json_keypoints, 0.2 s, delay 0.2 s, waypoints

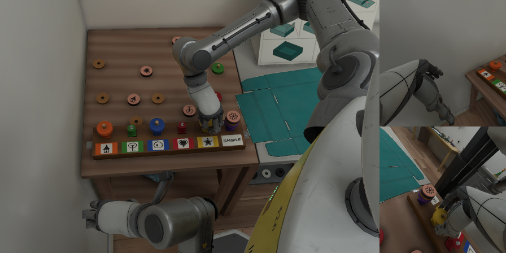R 355 -325 845, 0 -1 -100, -88 48 -1, 40, tips 14 22 134, 26 77 136, 7 79 136, -11 43 71. L 410 46 926, 19 -29 -94, -86 -51 -2, 104, tips 9 10 133, 25 -112 135, 6 -113 135, -11 -113 131. Base. Camera 202 209 1718, 19 -48 -86, -88 -47 7
{"right": {"points": [354.9, -323.7, 965.4, 381.6, -339.0, 845.6, 328.9, -310.0, 845.3], "thumb": [13.8, 21.7, 134.4], "index": [26.0, 77.4, 135.8], "middle": [7.0, 78.7, 136.0], "ring": [-10.8, 43.3, 71.4]}, "left": {"points": [387.1, 81.3, 1038.4, 356.9, 14.9, 924.9, 463.2, 78.0, 927.0], "thumb": [8.8, 9.9, 133.1], "index": [24.9, -112.4, 134.8], "middle": [6.5, -112.6, 135.3], "ring": [-11.4, -113.3, 131.3]}, "base": [0.0, 0.0, 0.000]}

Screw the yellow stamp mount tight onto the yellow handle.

{"right": {"points": [354.0, -324.9, 965.4, 358.3, -346.3, 845.5, 349.7, -304.0, 845.4], "thumb": [16.0, 45.1, 128.1], "index": [24.8, 64.6, 132.4], "middle": [6.9, 65.3, 131.4], "ring": [-10.8, 43.4, 66.1]}, "left": {"points": [387.4, 80.7, 1038.7, 356.8, 15.0, 924.8, 463.5, 77.6, 927.3]}}
